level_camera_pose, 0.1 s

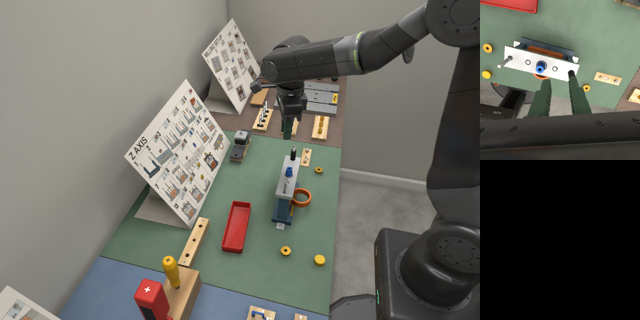R 117 553 725, 0 100 1, -7 -1 100, 24. Base. Camera 811, -1 67 74, 100 2 0
R529638431500600501493499600024 B500500500

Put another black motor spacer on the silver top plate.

R529638431500600501492499600024 B500476500
